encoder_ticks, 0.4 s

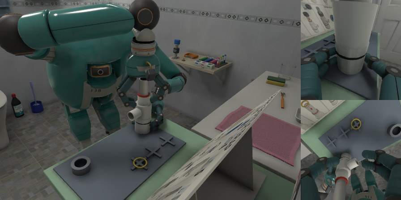R joints 130 51 -76 79 -74 99 -12, 565 -84 975, -1 2 -100, -32 -95 -2, 42, tips 0 -30 129, 12 29 131, -12 29 131. L joints 46 47 -35 129 -148 29 -74, 478 -13 832, 53 -82 -20, -84 -54 1, 50, tips 0 34 145, 12 -33 146, -12 -34 146. Torso joints 354. Camera 966 -380 1254, -69 55 -47, 61 79 4
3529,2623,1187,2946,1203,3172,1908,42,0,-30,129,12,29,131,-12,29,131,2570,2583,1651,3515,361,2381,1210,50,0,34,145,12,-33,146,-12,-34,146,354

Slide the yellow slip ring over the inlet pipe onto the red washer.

3423,2622,1173,2896,1128,3097,1629,42,0,-30,129,12,29,130,-12,29,131,2570,2583,1650,3514,362,2380,1210,36,0,0,134,12,-6,138,-12,-5,137,354
